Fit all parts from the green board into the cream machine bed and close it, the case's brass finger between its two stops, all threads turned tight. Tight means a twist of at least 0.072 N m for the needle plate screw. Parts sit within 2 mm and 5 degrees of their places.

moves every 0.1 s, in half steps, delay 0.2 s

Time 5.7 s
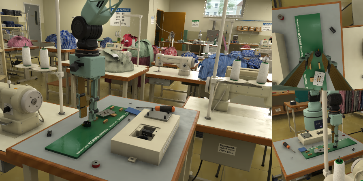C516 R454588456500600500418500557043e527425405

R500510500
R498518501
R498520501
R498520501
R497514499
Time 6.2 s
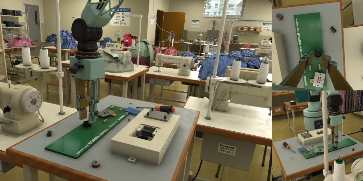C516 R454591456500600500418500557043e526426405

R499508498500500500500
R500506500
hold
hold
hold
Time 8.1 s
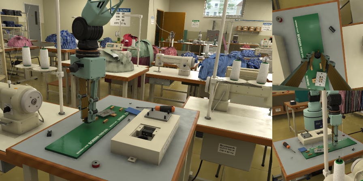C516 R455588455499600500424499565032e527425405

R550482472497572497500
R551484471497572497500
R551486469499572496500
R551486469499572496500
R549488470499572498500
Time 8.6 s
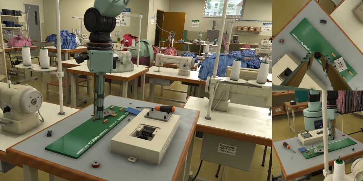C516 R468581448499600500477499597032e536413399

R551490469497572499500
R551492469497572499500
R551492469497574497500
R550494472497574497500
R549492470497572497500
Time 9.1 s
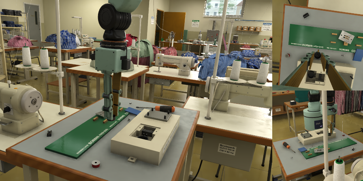C516 R482578440499600501543500590032e544405394

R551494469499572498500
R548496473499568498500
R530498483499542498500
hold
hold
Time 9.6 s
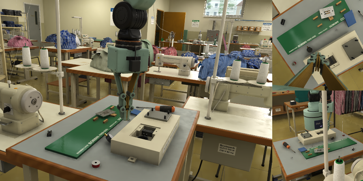C516 R495577432499600501589501545000e551398390

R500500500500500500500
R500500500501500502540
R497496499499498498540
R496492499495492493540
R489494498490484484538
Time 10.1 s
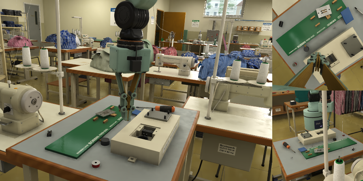C516 R495576432499600501590501543000e552397389

R480498498486476477500
R471506497483468470500
R471508495479464465500
R469512496477464464500
R469516496476466462500
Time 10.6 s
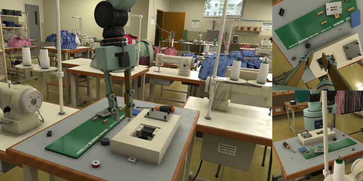C516 R491575431518598492578491561042e543404392

R470516494474466462500
R470518492474468462500
R472520493475470464500
R474522492475472464500
R474524492475474464500
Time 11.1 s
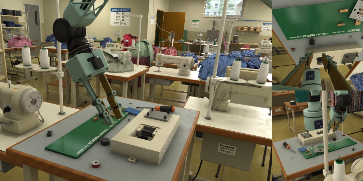C516 R482579430552583481552486584042e519429399

R474526492474476462500
R476526492475478464500
R478530491478482467500
R485530493482486472500
R490532495486490479500
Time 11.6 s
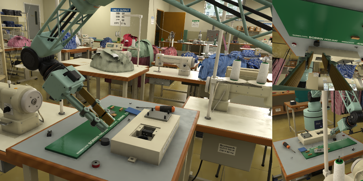C516 R475584428578560479529495596042e497462401

R495526498493494486500
R500516500
R500508500499500498500
hold
hold
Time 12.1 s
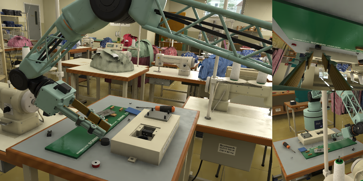C516 R473590427586547480523500597042e488483401

hold
R500506500
R502514499
R501524497
R501530497
R499528498
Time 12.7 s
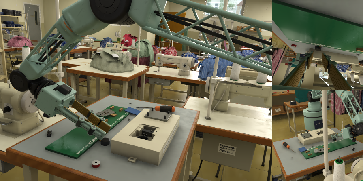C516 R473592427586547480523500597042e488485401

R500520500
R500512500
hold
hold
hold
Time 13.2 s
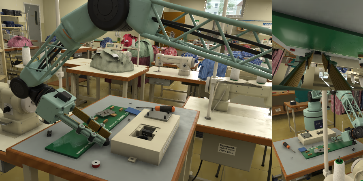C516 R473597427586547480523500597042e487489402

R500500500500500500460
R500500500500500500460
R500500500500500500460
R500500500500500500465
hold
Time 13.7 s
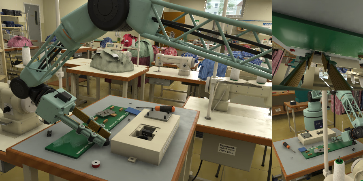C516 R473598427586547480523500597035e487489402

hold
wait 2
R500486500
R498470501496498501500
R494458500480496509500
R487458500459494516500
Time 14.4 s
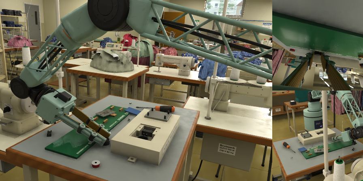C516 R473597427586547480523500597032e487488402

R484468502442494522500
R479480501433492528500
R479488501431492533500
R478492499432492537500
R478494499434492540500
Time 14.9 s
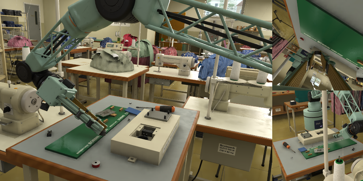C516 R470588427580551467512540591032e491483407

R478494499437490545500
R478496499441492548500
R479498501442492552500
R479500501443492556500
R480502498448492558500
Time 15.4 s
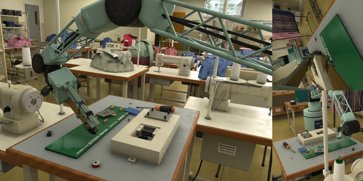C516 R464586426565552445479582553032e497485417

R478504497452492562500
R478504499454494563500
R478504499457494566500
R480506498463496568500
R480510498467496569500
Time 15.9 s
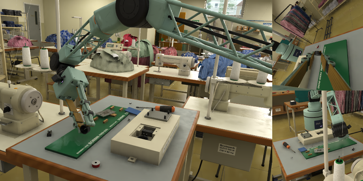C516 R458586426544550426433573510032e503486427

R480512498470496570500
R482518498475498566500
R484522497482500557500
R489530500489500540500
R494534500495500523500
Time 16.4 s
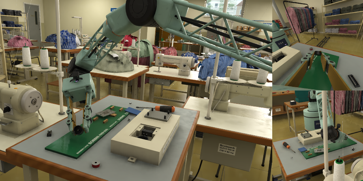C516 R453589425520545413403520488032e510485435

R497528499
R500514500
hold
R500502500501500502500
hold
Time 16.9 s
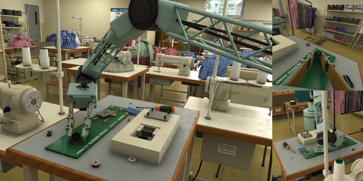C516 R452596425511543410401500488032e512488438

hold
R500500500500500500510
hold
hold
hold
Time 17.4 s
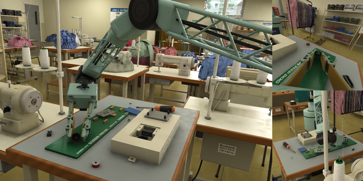C516 R452596425511543410401499488032e512487438

hold
hold
R500484500
R500470500504500499500
R500464500522498496500
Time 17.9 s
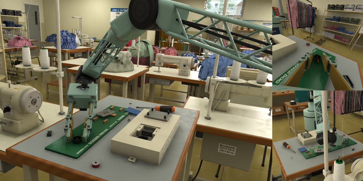C516 R452596425511543410401500488042e512487438

R497468499542494494500
R498474494555492493500
R496484495563490497500
R499488496564486501500
R499490496566484507500
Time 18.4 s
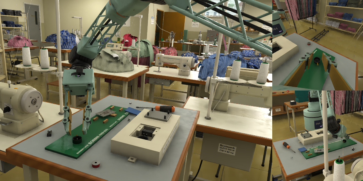C516 R452589424515566426401507486042e513467429

R499494496565482511500
R502492493564480518500
R502496495559478522500
R504498494550480523500
R501500496541482520500
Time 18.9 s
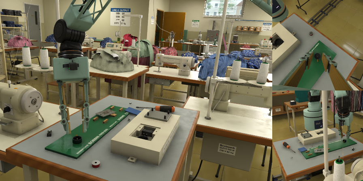C516 R452587423513595472403506477042e517434403

R501500496529486515500
R501502496519490510500
R502504499511494507500
R502504499
hold
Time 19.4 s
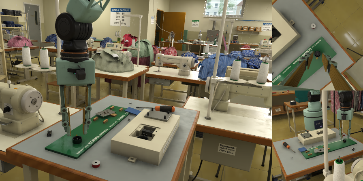C516 R452588422500600498406500465042e524417387

hold
hold
R500506500
R498512501
R500518500502500499500
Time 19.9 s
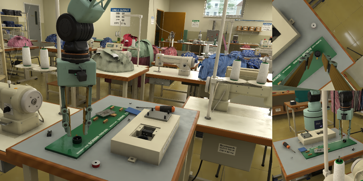C516 R452588422499600500406499465042e524417386

R500520500
R500518500
R500514500
R500508500
R500504500
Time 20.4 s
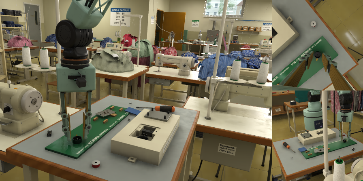C516 R452593422500600500406500465042e522419387

R500502500
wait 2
R500500500500500500460
R500500500500500500460
R500500500500500500460
R500500500500500500464
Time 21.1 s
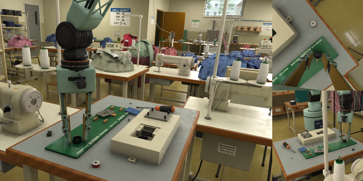C516 R452594422500600501406500465042e521420387

hold
hold
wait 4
R500488500
R504472499
R517450500500506500500
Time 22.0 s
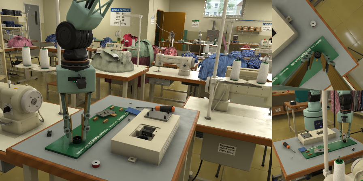C516 R452594422500600500406500465032e521420387

R536436500499512498500
R566440500497522499500
R589454500497532499500
R603468502499538498500
R607474503499538496500
